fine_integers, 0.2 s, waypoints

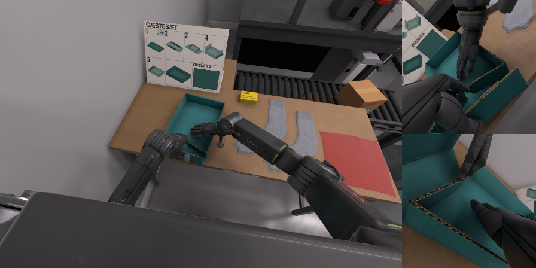R 495 33 797, -1 -6 -100, 35 93 -6, 25, tips 46 87 62, 22 120 81, 4 130 84, -15 122 81, -33 101 75. L 395 129 859, -12 3 -99, -97 22 13, 56, tips 12 -16 106, 18 -85 106, 3 -84 105, -10 -85 102, -23 -85 87. Base. Head 8 59. Camera 119 10 1473, 51 7 -86, 14 -99 0
49532,3293,79695,-5655,-30867,1003,2537,4645,8706,6246,2229,12022,8094,384,12984,8441,-1474,12203,8129,-3320,10086,7468,39550,12866,85906,19145,-23864,-1521,5550,1216,-1642,10560,1768,-8482,10561,323,-8423,10529,-1039,-8548,10231,-2336,-8495,8743,0,0,0,1449,10270

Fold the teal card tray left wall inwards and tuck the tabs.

49453,3269,79491,-5528,-30844,1239,2220,4725,8708,6265,2231,12025,8089,788,12377,9123,-1467,12259,8111,-3285,10127,7419,39621,12856,85856,19170,-23912,-1438,3682,1304,-2803,10502,1764,-8406,10521,331,-8375,10524,-1045,-8521,10196,-2330,-8481,8782,4,1,-1,1449,10270
